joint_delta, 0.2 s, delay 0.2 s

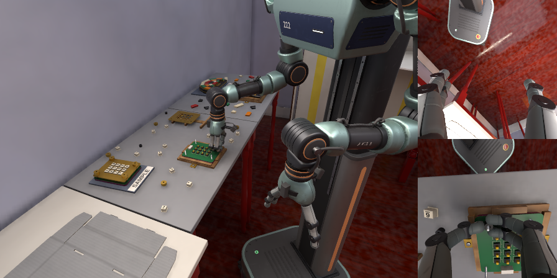R joints -22 1 107 1 -85 -48, 292 -241 22, 0 0 -100, 66 75 0, 2, tips 0 -13 129, 12 6 130, -12 7 131. L joints -28 5 128 4 -99 -75, 262 250 115, 0 0 -100, -21 98 0, 126, tips 0 75 145, 12 -74 147, -12 -74 147. Torso joints 924. Base. Camera 546 602 621, -21 -82 -53, -96 28 -6

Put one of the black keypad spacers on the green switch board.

R501500499500500501504t500497500i500503500m500503500 B500500500
